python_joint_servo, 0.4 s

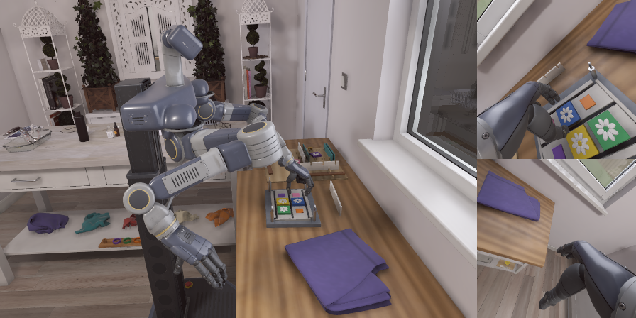R joints 46 101 101 111 -73 -105 -140, 140 -527 200, 0 0 -100, 96 -27 0, 96, tips 15 -12 123, 21 106 124, 4 106 125, -13 107 122, -28 104 102. L joints 29 73 -102 101 39 -74 78, 475 53 82, -9 1 -100, -99 7 9, 54, tips 15 -12 124, 24 -81 125, 6 -81 125, -10 -40 66, -21 -39 60. Torso joints 579. Base. Camera 266 -1129 755, -2 92 -40, 100 0 -5
right.servo_j([0.809, 1.769, 1.758, 1.941, -1.282, -1.833, -2.442])
right.gripper.move(0.096)
right.move_thumb(0.015, -0.012, 0.123)
right.move_index(0.021, 0.106, 0.124)
right.move_middle(0.004, 0.106, 0.125)
right.move_ring(-0.013, 0.107, 0.122)
right.move_little(-0.028, 0.104, 0.102)
left.servo_j([0.508, 1.270, -1.780, 1.767, 0.678, -1.287, 1.362])
left.gripper.move(0.054)
left.move_thumb(0.015, -0.012, 0.124)
left.move_index(0.024, -0.081, 0.125)
left.move_middle(0.006, -0.081, 0.125)
left.move_ring(-0.010, -0.040, 0.066)
left.move_little(-0.021, -0.039, 0.060)
torso.move(0.579)
base.move(0.000, 0.000, 0.000)

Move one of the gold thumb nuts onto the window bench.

right.servo_j([0.809, 1.767, 1.759, 1.942, -1.280, -1.832, -2.444])
left.servo_j([0.617, 1.347, -1.708, 1.778, 0.771, -1.304, 1.301])
left.gripper.move(0.041)
left.move_thumb(0.015, -0.019, 0.124)
left.move_index(0.023, -0.074, 0.125)
left.move_middle(0.006, -0.075, 0.125)
left.move_little(-0.021, -0.040, 0.059)
